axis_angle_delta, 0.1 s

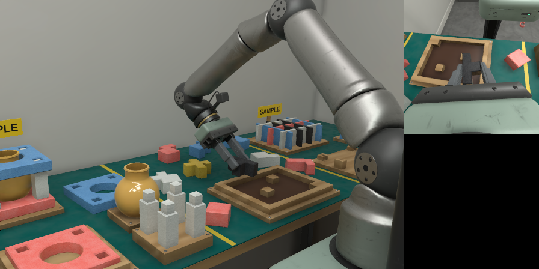R 465 -77 92, -73 -17 -66, -23 97 0, 42. Base. Camera -258 638 440, 75 -61 -27, -63 -78 2

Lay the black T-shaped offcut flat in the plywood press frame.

position: -0.1 -3.8 0.0; rotation: 0.00 0.00 1.00 19.0; gripper: 4.1
base: 0.0 0.0 0.0
